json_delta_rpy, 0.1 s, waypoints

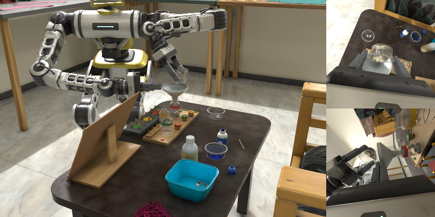R 349 253 141, -3 100 3, -2 3 -100, 0. L 353 336 191, 20 59 -79, 95 -31 0, 72. Base. Camera 1608 360 586, -92 -7 -39, -7 100 -1

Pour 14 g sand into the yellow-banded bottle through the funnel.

{"right": {"position": {"x": -0.1, "y": 0.0, "z": 0.8}, "rotation": {"roll": -0.1, "pitch": -0.1, "yaw": 0.0}}, "left": {"position": {"x": 2.5, "y": 8.7, "z": -0.4}, "rotation": {"roll": -15.5, "pitch": 4.9, "yaw": -0.5}, "grip": 0.61}}
